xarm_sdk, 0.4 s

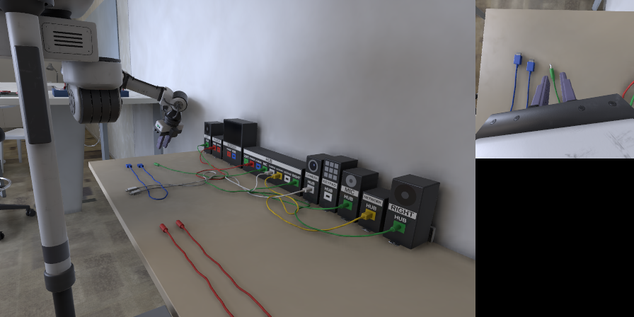R 542 384 95, -16 47 -87, 95 31 0, 21. Base. Camera 120 -846 380, 53 81 -25, 84 -54 4
arm.set_servo_cartesian([542.5, 383.6, 94.8, -179.7, -29.9, 108.1])
arm.set_gripper_position(166)
base.move(0.0, 0.0, 0.0)

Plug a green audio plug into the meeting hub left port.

arm.set_servo_cartesian([525.6, 376.3, 64.9, -179.4, -29.5, 111.8])
arm.set_gripper_position(170)
base.move(0.1, 0.0, 0.0)
